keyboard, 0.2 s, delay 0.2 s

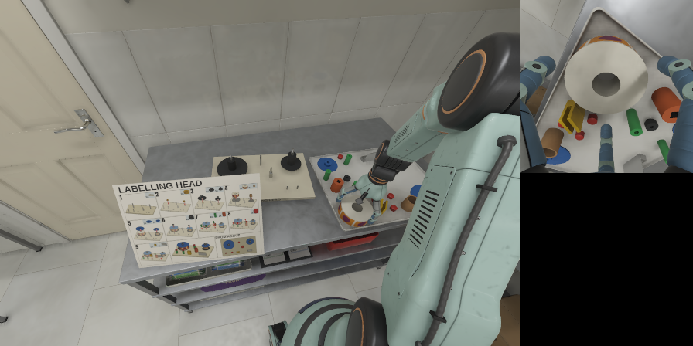R 368 643 398, 0 100 0, -25 0 97, 126, tips 0 -71 146, 62 36 147, -62 35 146. Base. Head -12 50. Camera 1564, 0 76 65, 100 0 0

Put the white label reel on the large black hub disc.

> f14 w1
